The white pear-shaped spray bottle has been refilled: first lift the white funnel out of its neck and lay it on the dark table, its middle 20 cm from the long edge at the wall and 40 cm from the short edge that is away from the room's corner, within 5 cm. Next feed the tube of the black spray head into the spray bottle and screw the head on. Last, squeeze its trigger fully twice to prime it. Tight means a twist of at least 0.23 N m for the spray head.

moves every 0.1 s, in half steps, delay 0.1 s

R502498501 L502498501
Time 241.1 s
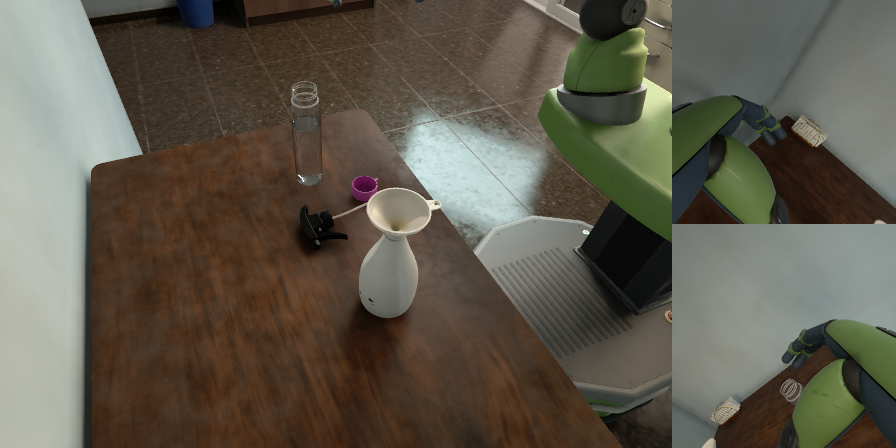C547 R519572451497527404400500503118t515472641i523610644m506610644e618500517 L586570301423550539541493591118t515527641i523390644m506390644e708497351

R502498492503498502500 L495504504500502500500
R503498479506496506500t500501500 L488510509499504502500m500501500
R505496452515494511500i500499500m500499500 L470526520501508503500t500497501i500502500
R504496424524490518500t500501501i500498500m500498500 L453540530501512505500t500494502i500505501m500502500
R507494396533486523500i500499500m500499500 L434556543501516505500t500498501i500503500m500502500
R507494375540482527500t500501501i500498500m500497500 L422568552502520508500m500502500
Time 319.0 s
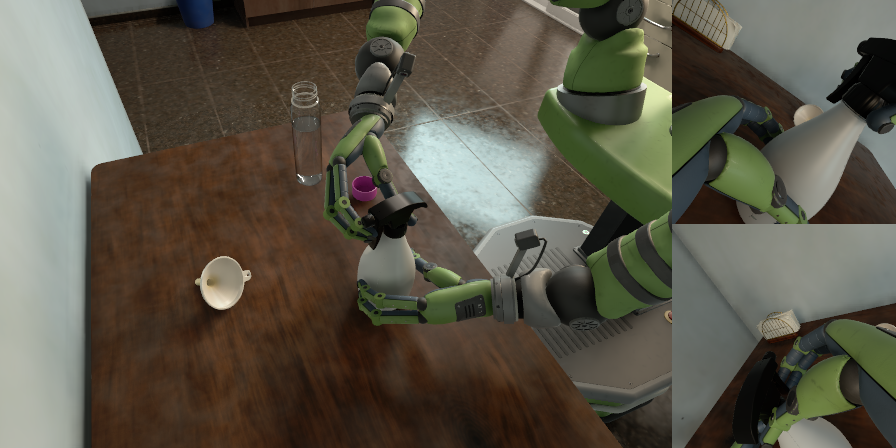C547 R519607350542550424413500451047t514513647i523575644m506576644e553549489 L522635352439537570576500566087t516508646i524407644m506406644e623536320

R503498499500500500500i499482495 Lt500484503i498514499
hold
hold
hold
hold
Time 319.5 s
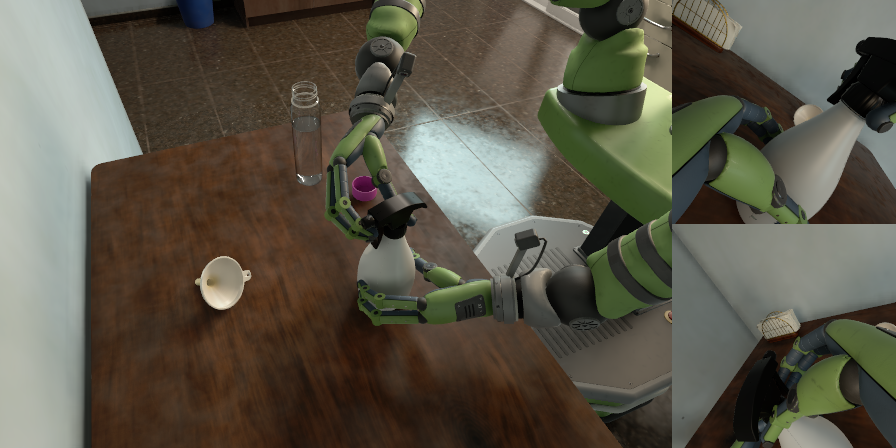C547 R519607350542550424413500451045t514514647i523574643m506574643e553549489 L522635352439537570576500566087t516508646i523407644m506406644e623536320

hold
Rt501526500i498479494m500492498
Rt501527500i498478494
hold
Lt499484503i499514499
Rm500492498
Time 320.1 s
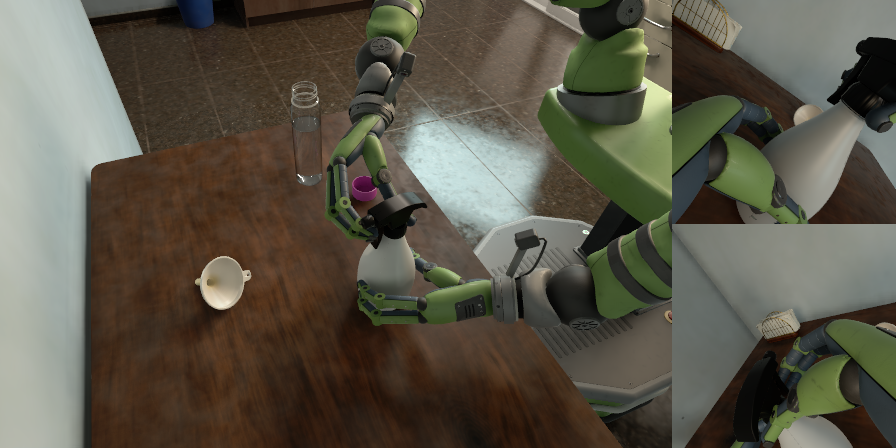C547 R519607350542550424413500452044t514515647i523574644m506574644e553549489 L522635352439537570575500566087t516508646i523407644m506406644e623536320

hold
hold
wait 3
R500498500t501514501i499489498m500496499
R498498499499498502500t499500500i500500501m500499500
R497498498t500499500i500501500m500501500
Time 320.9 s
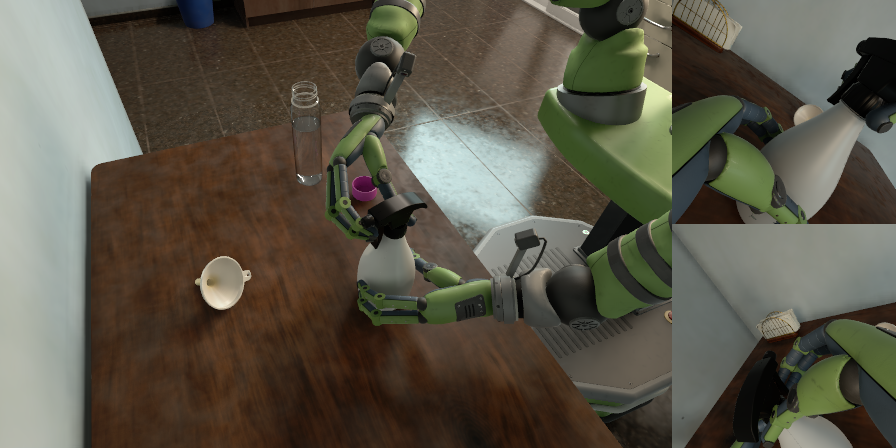C547 R519607350542550424413500452045t514514647i523574644m506574644e553549489 L522635352439537570575500566087t515508646i523407644m506406644e623536320

R497498498t500501500i500501499m500500499
Rt501502501i500500499m500498499
R498500499t501502501i500500499m500498499
R498500499t501493499i500506500m500502499
R497500498t502488498i500512500m499506499
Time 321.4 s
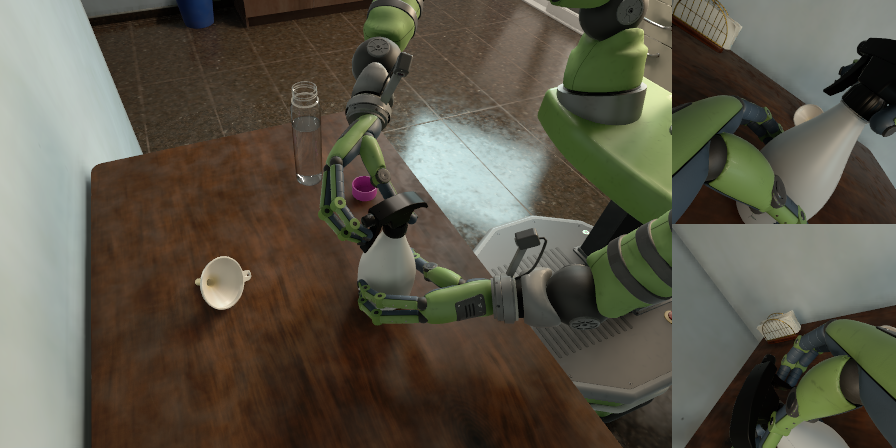C547 R518606350542550424413499451060t513506646i523579644m507583644e552550488 L522635352439537570575500566087t515509646i523407644m506406644e623536320

R498498496t502488497m499506499
Rt502492498i500502500m499504500
R498496499t502492498i500501500m500503500
R500498500t501493498i500499500m500500501
Rm500499500
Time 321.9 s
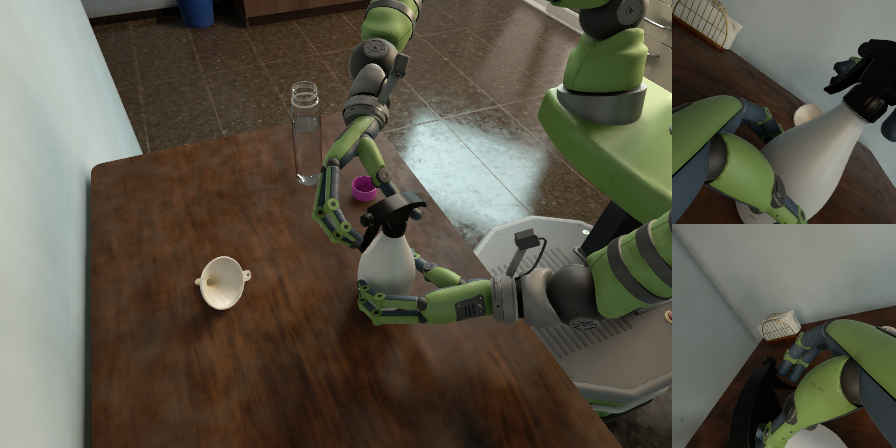C547 R517606349542550424413499451084t516491643i523589644m506590643e552550487 L522635352439537570576500566087t515509646i523407644m506406644e623536320

Rt499502500
Rt499504501
Rt499504501
Rt500503501
Rt500501500i500497500m500497500
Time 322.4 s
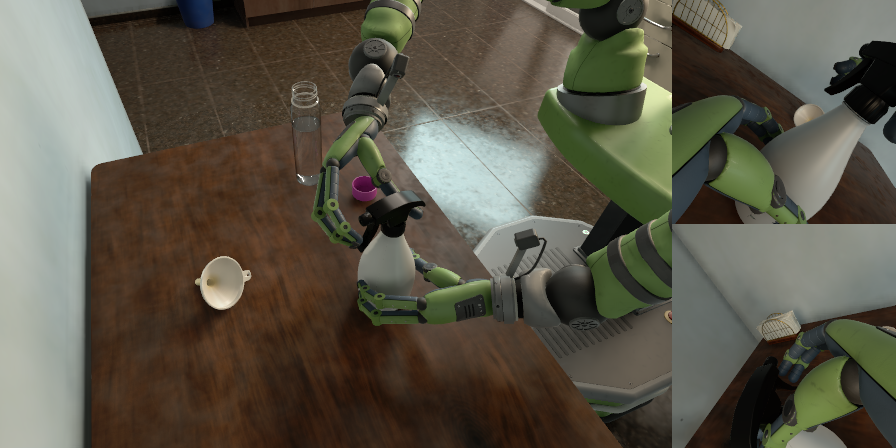C547 R517607349542550424413499451082t515492643i523589644m506588643e552550487 L522635352439537570576500566087t515508646i523407644m506406644e623536320

R503498502t500503501i500498500m500499500
R505498503501502498500t500506502i500496500m500499500
R508498502t500507502i500496500m500498500
R510498503
R508498502t500505501i500497500m500497500
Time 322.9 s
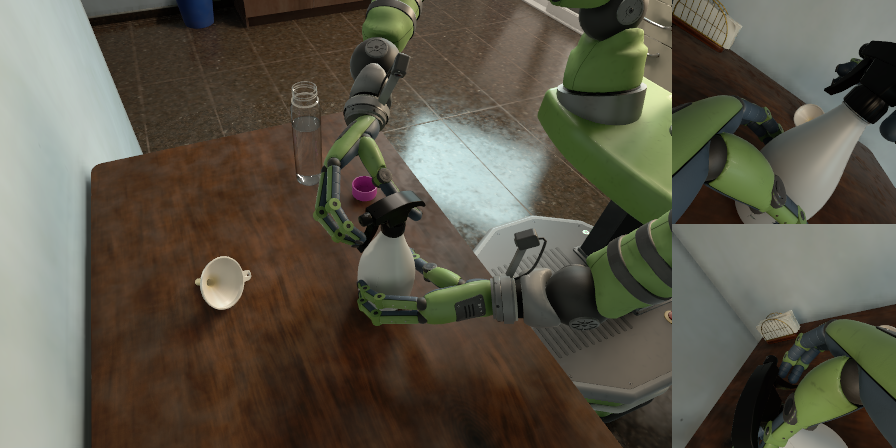C547 R518607350542550424413500451074t515496645i523584644m506586643e553549487 L522635352439537570576500566087t515508646i523407644m506406644e623536320

R507498504i500497500m500496500
R508498502m500495500
R510498503t501504501i500497500
Rt501505501m500494499
Rt501506501i500496499m500493499
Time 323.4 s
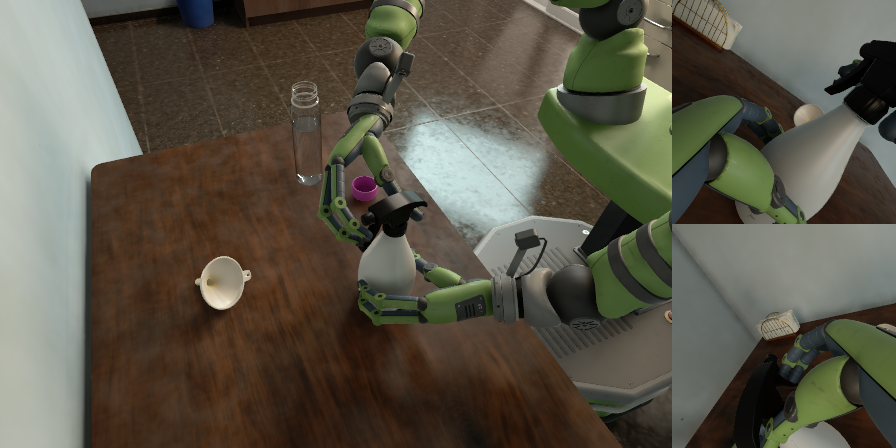C547 R519606350542550424412500452068t515500645i523581644m506586644e553549489 L522635352439537570576500566087t514509645i523407644m506406644e623536320

Rt501507501i499495499m500492499 Lt502483504
Rt501507501i499494499m500491499
Rt501509501i499493499
Rt501510502m500492499
Rt501511502i500492499m500491499
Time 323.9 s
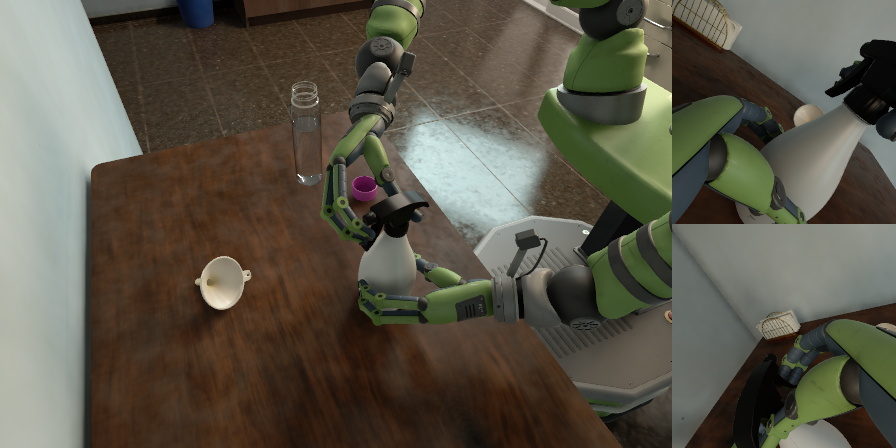C547 R519606350542550424413500451061t514505646i523578643m506583644e553549489 L522635352439537570576500565086t514507646i523408644m506406644e623536320

Rt501512502i500491499
Rt501511501i499490498m500491498
Rt501513501i499489498m500491498
Rt501514501i499488498m500491498
Rt502515501i499487497m500491498
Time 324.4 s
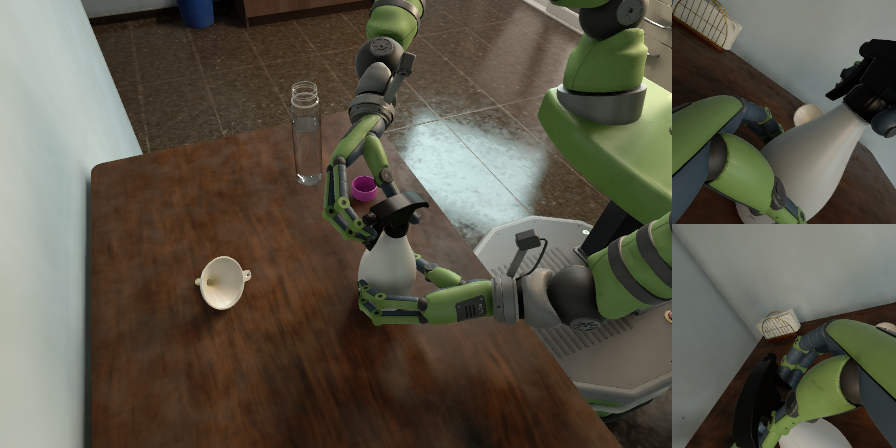C547 R519607350542550424413500451055t514508647i523576643m506579644e553549489 L522635351439537570576500565085t515507646i523407644m506406644e623536320

hold
Rt502516501i499487497m500492498
hold
Rt502517502i498485497m500492498 Lt502485502m499510498
Rt502518502
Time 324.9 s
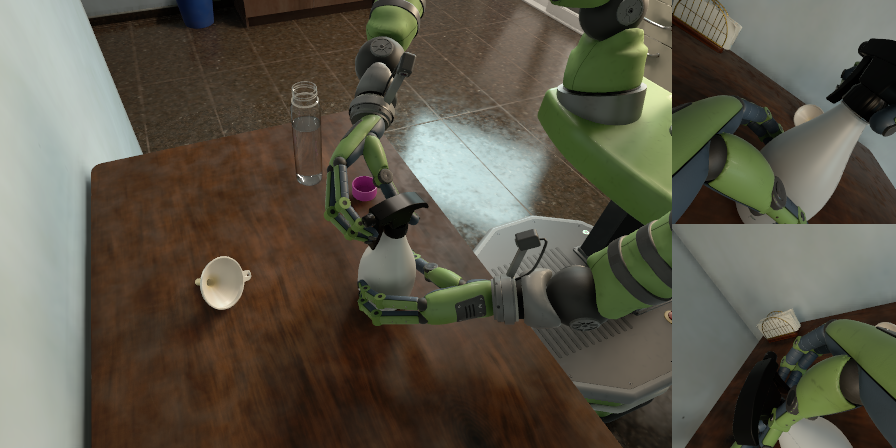C547 R519607350542550424413500451050t514511646i523575643m506577644e553549489 L522635351439537570576500565085t515507646i523407644m506406644e623536320

hold
Rt502518501i499484496m500492498
Rt502518501i499483496
Rt501509501i499491498m500496499
R500498500t500499500i500501500m500501500
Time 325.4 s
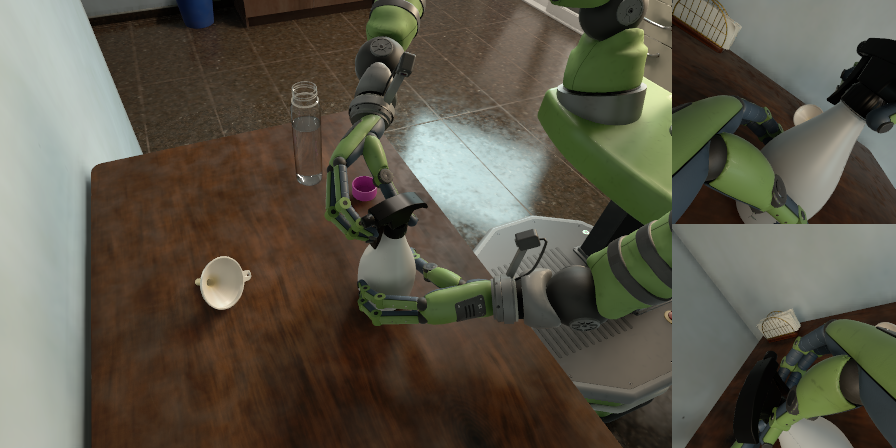C547 R519607350542550424413500451046t514513647i523574644m506575644e553549489 L522635352439537570576500565088t516510645i523407644m506406644e623536320

R500498500499498502500i500502500m500502500 Lt501482504m500509499
R500498500t501500500i500501500m500500499
R500498500t501501500i499500500m500498499
R500498500t501501500i499501499m500498499
R500500500t501492499i500506500m500502499
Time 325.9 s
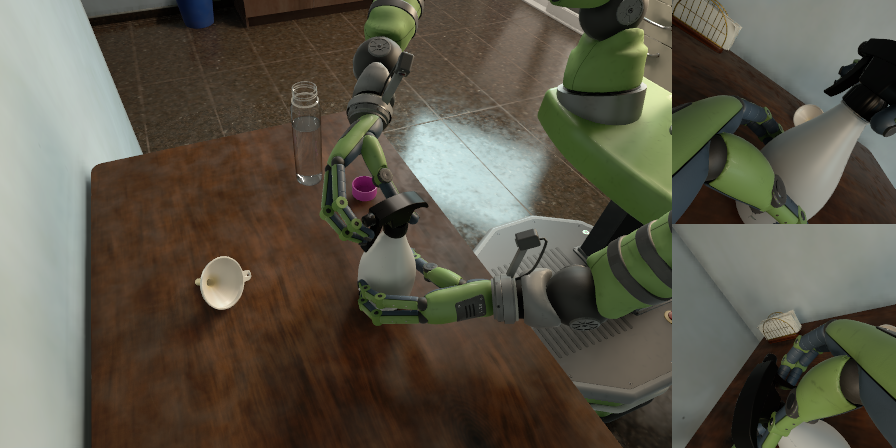C547 R518606350542550424413499451060t513507647i523579644m507583645e553549488 L522635352439537570576500566087t515509645i523407644m506406644e623536320

R500500500t502484497i500513500m499508499
R498500499t503482496i500513500m499509499
R498498499t501489497i500505500
R498498499t500498499i500499500m500501500
R497498501t499502500m500497500
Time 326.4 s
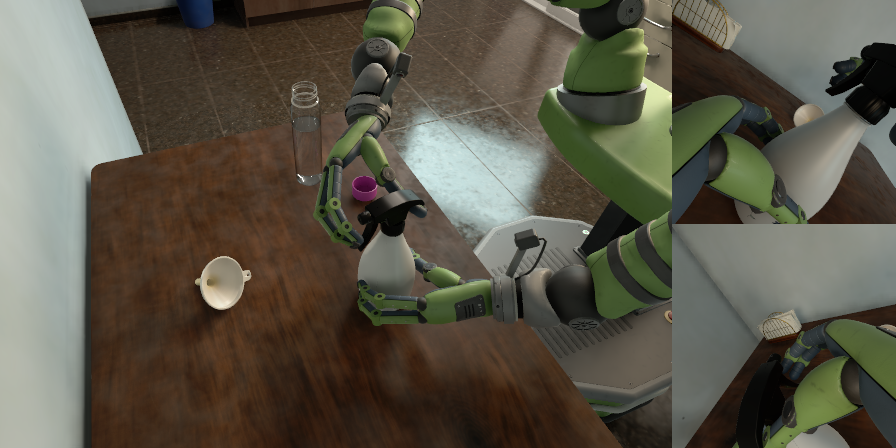C547 R518606350543550425413500451090t516488643i523592644m506594643e553549488 L522635352439537570576500566087t516509645i523407644m506406644e623536320

R497498501
R498498499t500502500
Rt500497500i500503500m500504500
R500498500
hold
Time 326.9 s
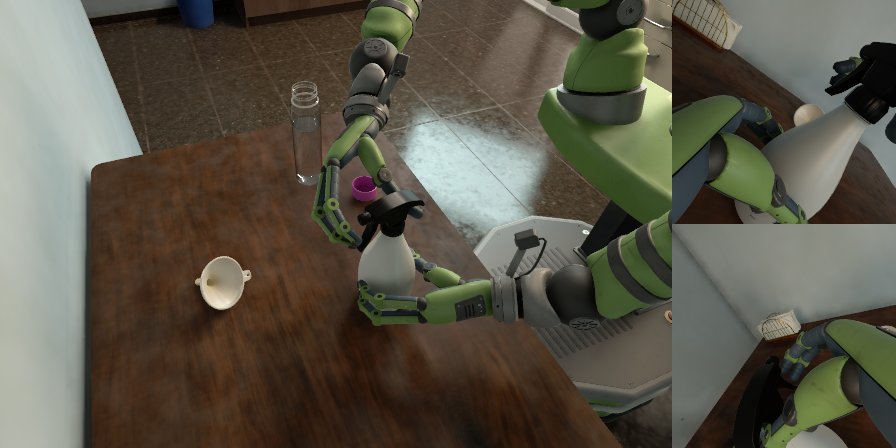C547 R517606349543550425413500451088t515490643i523592644m506593643e553549487 L522635352439537570576500566087t516509645i523407644m506406644e623536320

hold
R500498504
R495498513 Lt500483503
R490498526
R483498538
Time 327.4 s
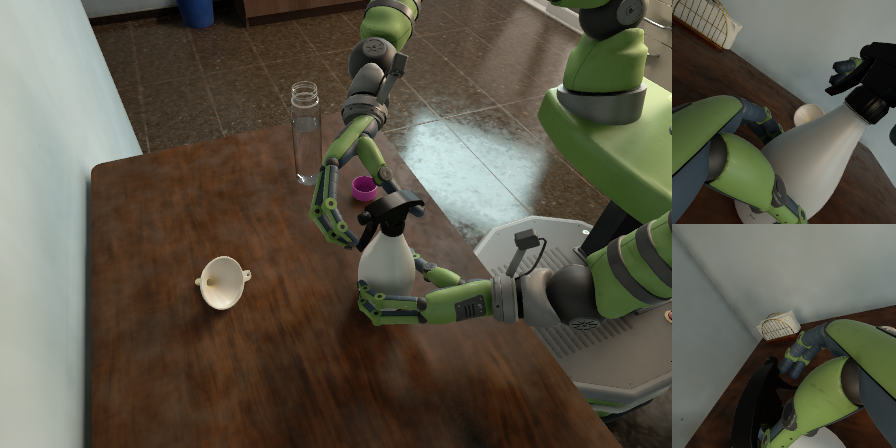C547 R517606350543550425413500451092t515487643i523594644m506595643e553549488 L522635352439537570576500566087t516509645i523407644m506406644e623536320

R477496544
R476492546
R478478543
R481458537
R486440533
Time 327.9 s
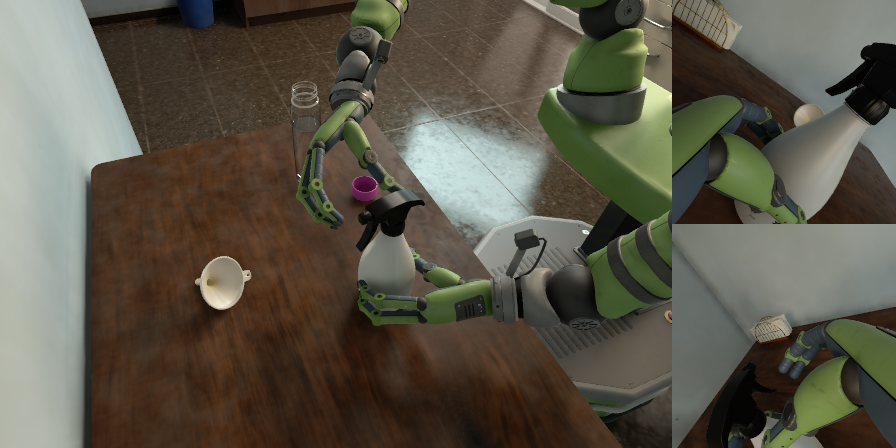C547 R511604360543550424413500451092t515487643i523594644m506595643e554547495 L522635352439537570576500566088t515510645i523407644m506406644e623536320

R486428529
R488428525
R491438520
R495456513
R498476508
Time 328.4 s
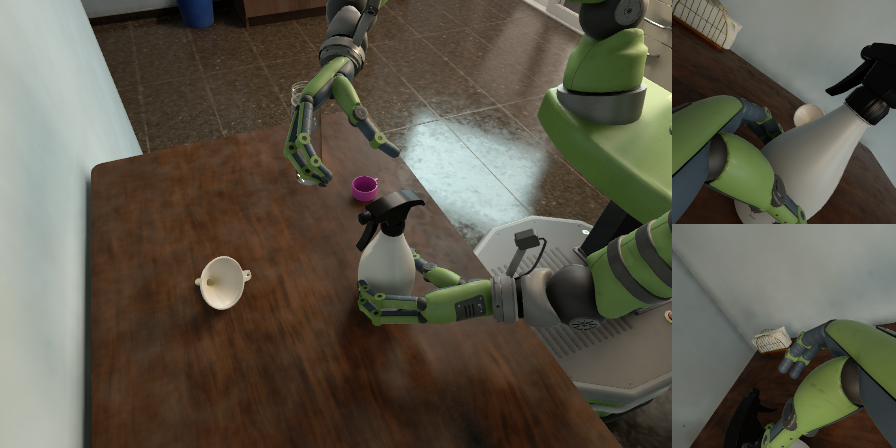C547 R508591365543550424413500451092t515487643i523594644m506595643e559538496 L522635352439537570576500566088t515510645i523407644m506406644e623536320

hold
hold
hold
Lt500487503i500510499m500507499
Lt500496501i500503500m500502500
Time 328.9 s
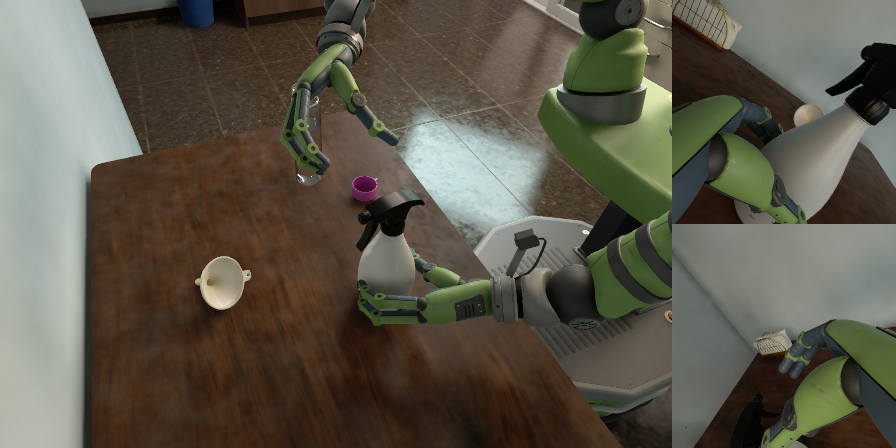C547 R508589366543550425413500451092t515487643i523594644m506595643e560537496 L522635352439537570576500566088t515510645i523407644m506406644e623536320

Lt500501501i500499500m500499500
Lt501499500i500499500
Lt501496501i500499500m500499500
Lt501501499i500498500m500498500
Lt500506499i500494500m500495500
